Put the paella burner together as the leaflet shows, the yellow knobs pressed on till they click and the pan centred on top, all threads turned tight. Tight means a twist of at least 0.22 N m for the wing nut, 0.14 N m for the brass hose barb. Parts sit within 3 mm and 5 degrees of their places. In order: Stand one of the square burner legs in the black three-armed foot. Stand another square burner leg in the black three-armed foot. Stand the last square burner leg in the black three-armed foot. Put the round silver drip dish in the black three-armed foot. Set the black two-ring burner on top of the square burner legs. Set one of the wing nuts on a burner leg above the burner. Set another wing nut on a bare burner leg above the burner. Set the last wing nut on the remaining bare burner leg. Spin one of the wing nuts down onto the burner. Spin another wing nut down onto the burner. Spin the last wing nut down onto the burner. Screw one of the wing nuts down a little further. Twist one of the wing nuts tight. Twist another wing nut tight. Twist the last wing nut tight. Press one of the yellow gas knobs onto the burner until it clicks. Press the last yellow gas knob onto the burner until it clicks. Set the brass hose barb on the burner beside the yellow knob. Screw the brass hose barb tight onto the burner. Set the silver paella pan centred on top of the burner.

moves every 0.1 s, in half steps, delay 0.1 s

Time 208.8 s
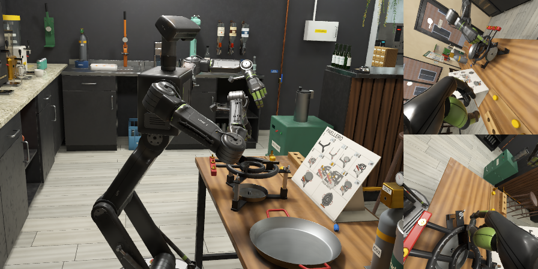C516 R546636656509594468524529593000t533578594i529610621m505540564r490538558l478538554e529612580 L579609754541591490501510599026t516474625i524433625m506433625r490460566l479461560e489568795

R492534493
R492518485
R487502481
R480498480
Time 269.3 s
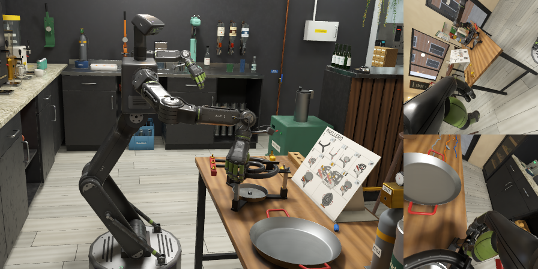C516 R545649608509598515462517409016t515531624i521562625m504563626r487562622l472564609e474591624 L502608869542591504469510594026t516474625i524433625m506433625r490460566l479461560e405568879

Rt500505500i500496500r500495500l500495500
Rt500505500i500495500m500501499r500495500
Rt500500499i500495500r500499500l500495500
Rt500499499i500495500l500495500
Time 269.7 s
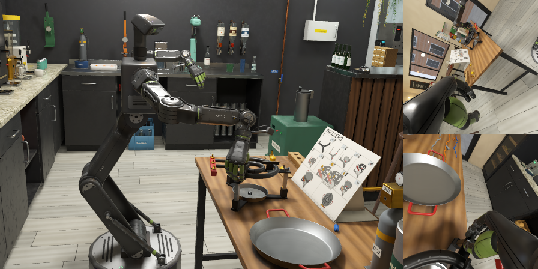C516 R545648608509598515462517409009t515535625i521556625m504563626r487557623l472558609e474591624 L502608869542591504469510594026t516474625i524433625m506433625r490460566l479461560e405568879

Ri500495500
Rt501513497i499495498m500497499r501497499l501500500
Rt503525491i499490495m501493498r501495498
Rt504534484i499486492m501491496r501494497
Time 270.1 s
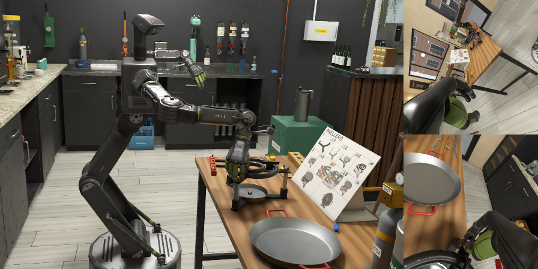C516 R545648608509598515462517409006t515536624i521551625m504562625r487558622l472554609e474591624 L502608869542591504469510594026t516474625i524433625m506433625r490460566l479461560e405568879

R498498499500502500500t504531485l500501500
R497498497500512503500t504531485m500490496l499500500
R494496495502526504500t506530485i496493496r501493497
R492498493503538505500i497500500m500488495r501491497
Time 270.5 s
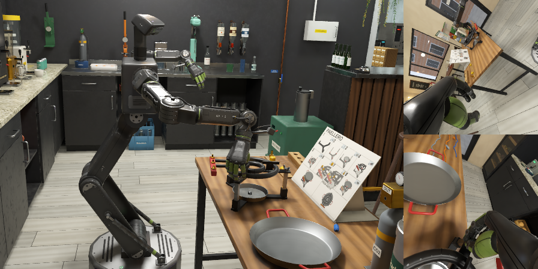C516 R545649609508599515460517410000t514540623i523543621m505563625r487559622l473555609e475591624 L502609869542591504468510594026t516474625i524433625m506433625r490460566l479461560e404568879

R492498493503544505500r501490496
R491500495502540507500t509531485i499502502e533506520
R490500496503532505500
R489500498502520504500t512532484i500505502r501487495
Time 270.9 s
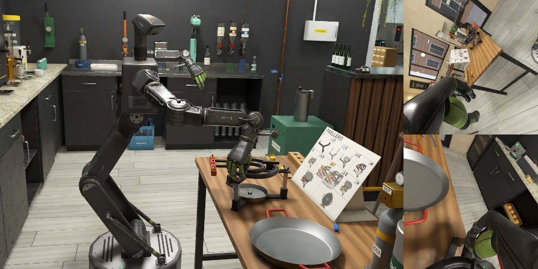C516 R546648608508599515436517425000t510538624i520541620m504563626r487564623l472555609e482593629 L503609869542591504468510594026t516474625i524433625m506433625r490460566l479461560e404568879

hold
Rt513533483i501507503
R490498499500504500500
Rt514533483i501508504
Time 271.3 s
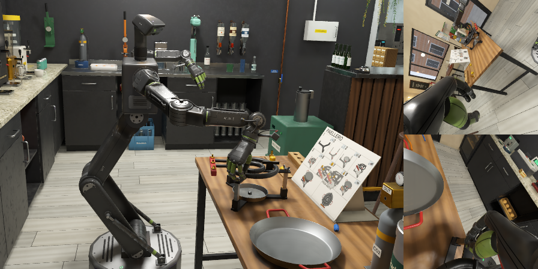C516 R545649607508599515432517428000t510538624i520541620m504564626r487564623l472555609e483593629 L503609869542591504469510594026t516474625i524433625m506433625r490460566l479461560e404567879

hold
Rt511525490i500506503m500489496r501491497
Rt504509498i500501501m500496499r500496499
Rt500499500i500501500m500501500r500501500l500501500
Rt500498500i500504500m500503500r500503500l500504500
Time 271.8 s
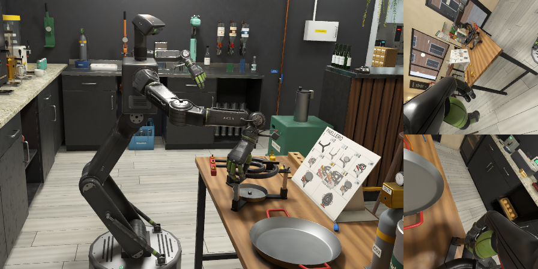C516 R545648607509599515432517429001t510536624i520541620m504564626r487564623l472555609e482593629 L503608869542591504469510594026t516474625i524433625m506433625r490460566l479461560e404567879

Rt501496499i501508501m500506499r500505500l500506500
Rt504489499i501520504m500510499r500505499l500512500
Rt505488500i501530507m500505500r500504499l500510500
Rt504493500i501530506m500499500r500500499l500508500
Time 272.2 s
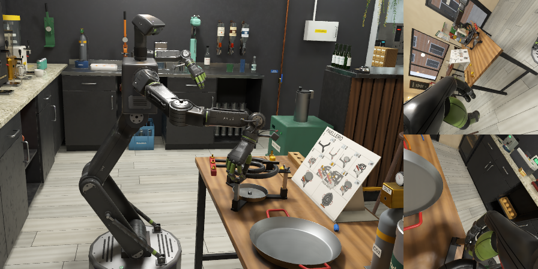C516 R545649607509599515431517429011t511531624i520545619m504570625r487569623l472562609e483593629 L503608869542591504469510594026t516474625i524433625m506433625r490460566l479461560e404568879

R497494500t502499500i500511502m500495500
R498480499t501502501i500500501
R497462497
R489456506
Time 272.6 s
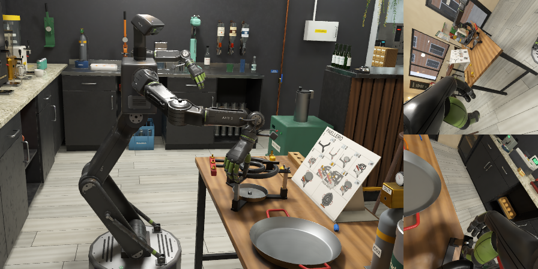C516 R544647607508599515431517430030t515525624i521570625m504568625r487569622l472570609e482593629 L502608869542591504469510594026t516474625i524433625m506433625r490460566l479461560e405568879

R486460517i500499500
R488476514l501500500
hold
R499498502
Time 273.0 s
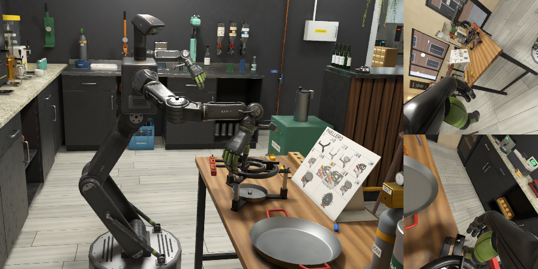C516 R542640609509599515431516430027t515526625i521568626m504568625r487569622l472570609e480590627 L502608869542591504469510594026t516474625i524433625m506433625r490460566l479461560e404568879

hold
hold
hold
B500500497
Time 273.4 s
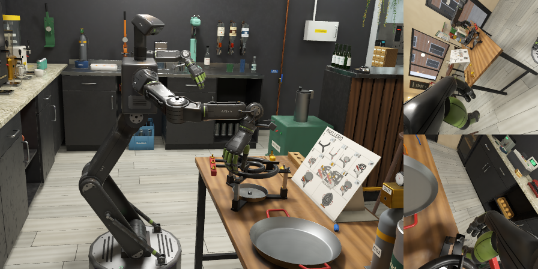C516 R542640609508599515431516430027t515526625i521568626m504568625r487569622l473570609e480590627 L503609869542591504469510594026t516474625i524433625m506433625r490460566l479461560e405568879

B500500489
B500500477
B501500464
B501500453
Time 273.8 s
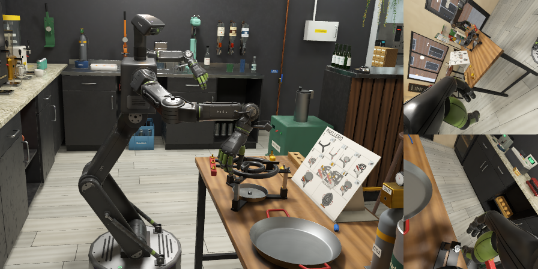C516 R536639604509599514428516433027t515526625i521568626m504568625r487569622l473570609e476590625 L508609866542591502473510596026t516474625i524433625m506433625r490460566l479461560e409568880

B501500443
B501500435
B501499428
B501499424
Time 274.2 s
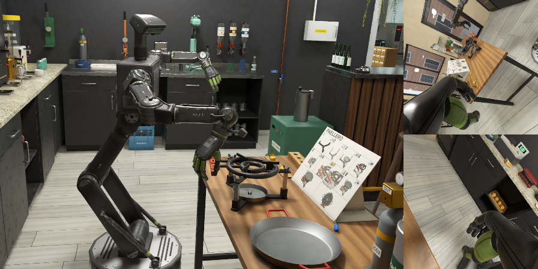C516 R510640586511599513417516447027t515526625i521568626m504568625r487569622l473570609e456590618 L528609848542591495490510599026t516474625i524433625m506433625r490460566l479461560e431568880

B501500422
B501500422
B501500425
B501499428
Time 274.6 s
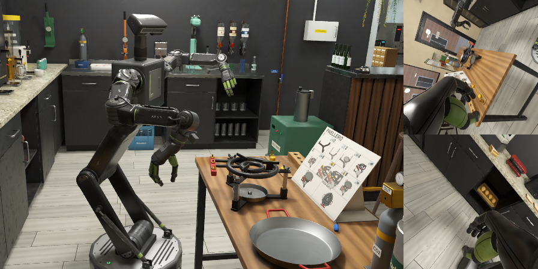C516 R466640568514599509406517470027t515526625i521568626m504568625r487569622l473570609e419590613 L551608817539591484516510598026t516474625i524433625m506433625r490460566l479461560e469568872

B501499435
B500500443
B500500453
B501500463
